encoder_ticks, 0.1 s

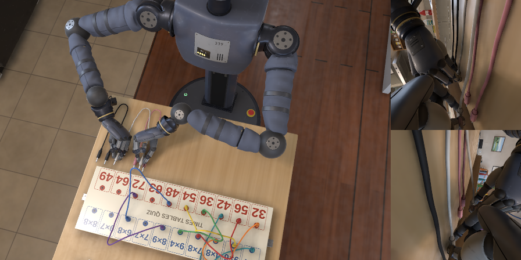R joints 23 66 -33 121 71 -30 -69, 538 -221 11, 82 3 -57, 0 100 5, 0, tips 14 37 124, 16 59 126, 7 44 70, -10 40 62, -21 39 56. L joints 73 14 -88 110 15 -61 6, 530 -127 34, 82 3 -57, -7 100 -5, 1, tips 14 -35 124, 16 -57 126, 7 -44 66, -10 -42 58, -22 -41 53. Torso joints 645. Base. Camera 842 189 1291, -35 -13 -93, -31 95 -1
2313,2801,1674,3424,2859,1707,1263,0,14,37,124,16,59,126,7,44,70,-10,40,62,-21,39,56,2877,2202,1046,3296,2219,1352,2111,1,14,-35,124,16,-57,126,7,-44,66,-10,-42,58,-22,-41,53,645,0,0,2048

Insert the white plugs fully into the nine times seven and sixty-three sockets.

2338,2800,1685,3429,2869,1672,1305,0,16,50,121,18,43,121,7,44,67,-10,40,60,-21,40,55,2888,2203,1067,3301,2248,1340,2116,0,14,-42,122,17,-50,124,6,-44,65,-10,-42,58,-21,-41,52,645,0,0,2048
